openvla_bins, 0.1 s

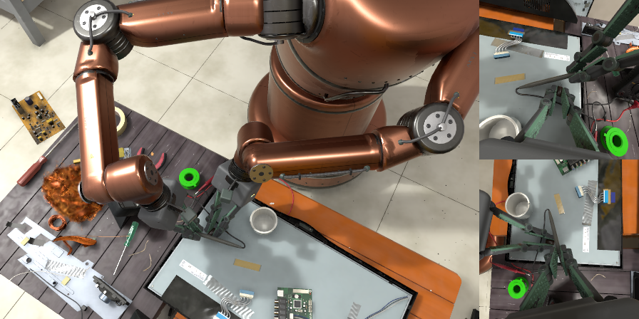R -108 169 974, 33 51 79, -27 86 -44, 9. L -61 168 1016, -36 76 54, -76 -57 31, 13. Camera 1020, -2 -46 -89

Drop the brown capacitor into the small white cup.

128 128 128 128 128 128 1 130 123 123 128 128 128 0
